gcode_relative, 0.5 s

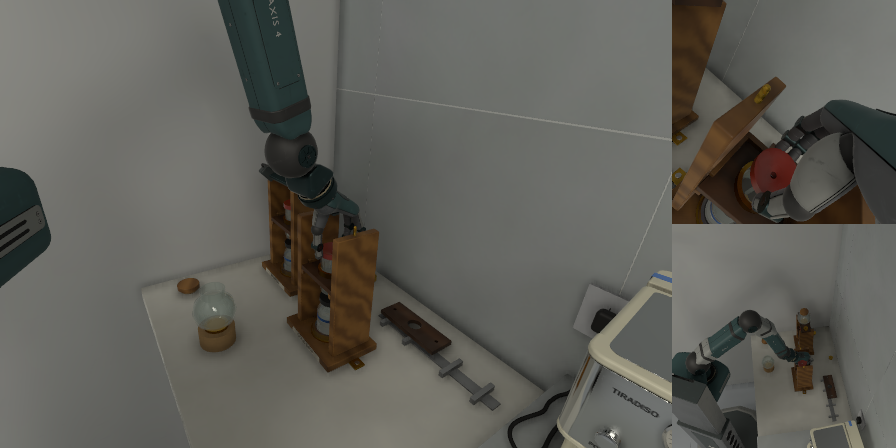R 398 -412 212, 8 4 -100, 51 -86 0, 47, tips 16 14 125, 21 76 125, 4 76 125. Base. Camera -214 -319 540, 90 -14 -41, -13 -99 4

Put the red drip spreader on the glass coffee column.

G91 G1 X-0.1 Y-0.2 Z6.2 A0.0 B0.0 C0.0 S62.3
M100 (thumb) -0.7 -22.0 1.1
M100 (index) 0.1 18.7 0.8
M100 (middle) -0.1 16.7 1.0
